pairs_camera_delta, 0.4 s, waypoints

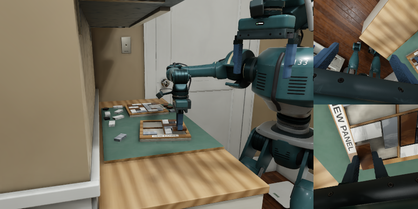R 96 90 975, 1 97 25, -6 -25 97, 28. L 248 -81 550, 1 97 25, -64 -19 74, 110. Base. Camera 398, -1 -97 -25

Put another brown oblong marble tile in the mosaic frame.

R: position x=+0 y=+10 z=+2 grip=-5 | base forward=+0 left=+0 turn_left=+0.0
